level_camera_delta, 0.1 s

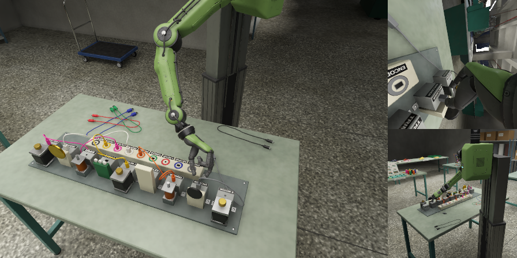R 18 676 537, -9 71 -69, 99 -1 -14, 18, tips 15 24 124, 15 70 125, 7 43 73, -10 40 66. Base. Camera 796, -1 66 75, 100 1 0

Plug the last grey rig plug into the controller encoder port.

R500500500500500500499t500500500i500499500m500500500r500500499 B500500500
